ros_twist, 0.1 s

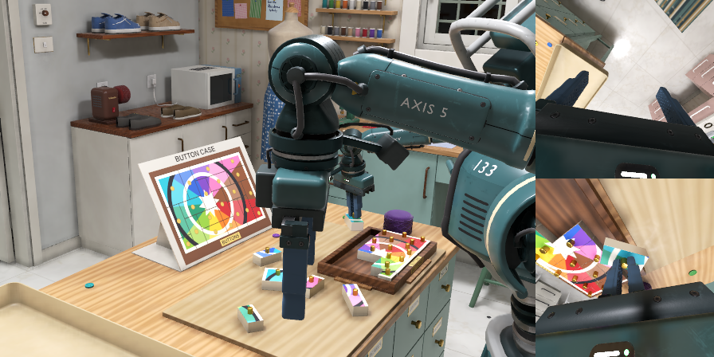R 309 -606 980, -10 -13 -99, 74 -67 1, 10. L 372 451 1290, 0 0 -100, 0 100 0, 110. Base. Camera 328 1016 1569, 13 -95 -30, -99 -15 2

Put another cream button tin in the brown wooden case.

right_twist: {linear: {x: -0.078, y: 0.244, z: 0.002}, angular: {x: -0.02, y: -0.01, z: -1.52}}
right_gripper: {position: 0.000}
left_twist: {linear: {x: 0.000, y: 0.000, z: 0.000}, angular: {x: 0.00, y: 0.00, z: 0.00}}
left_gripper: {position: 0.110}
cmd_vel: {linear: {x: 0.000, y: 0.000}, angular: {z: 0.00}}
